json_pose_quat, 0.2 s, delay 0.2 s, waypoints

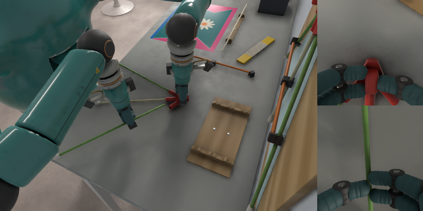R 402 -93 50, 13 0 -99, -79 60 -11, 0, tips 0 -9 129, 12 6 131, -12 6 131. L 481 73 18, -1 1 -100, 45 -89 -1, 8, tips 0 14 130, 12 -11 130, -12 -11 130. Base. Camera 675 -354 535, -36 54 -76, 88 47 -9
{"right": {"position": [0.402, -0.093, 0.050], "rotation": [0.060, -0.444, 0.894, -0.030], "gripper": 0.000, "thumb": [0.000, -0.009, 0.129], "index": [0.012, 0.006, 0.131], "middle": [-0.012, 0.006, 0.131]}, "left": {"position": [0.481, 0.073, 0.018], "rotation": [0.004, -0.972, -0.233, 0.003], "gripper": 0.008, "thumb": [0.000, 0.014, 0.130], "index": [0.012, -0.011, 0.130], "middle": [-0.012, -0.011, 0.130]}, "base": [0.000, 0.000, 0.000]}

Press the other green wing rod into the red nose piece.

{"right": {"position": [0.374, -0.107, 0.024], "rotation": [0.001, -0.412, 0.911, -0.005], "thumb": [0.000, 0.010, 0.113], "index": [0.012, -0.011, 0.119], "middle": [-0.012, -0.010, 0.119]}, "left": {"position": [0.485, 0.030, 0.015], "rotation": [0.006, -0.995, -0.096, 0.001], "gripper": 0.000, "thumb": [0.000, -0.005, 0.116], "index": [0.012, 0.007, 0.118], "middle": [-0.012, 0.005, 0.120]}}
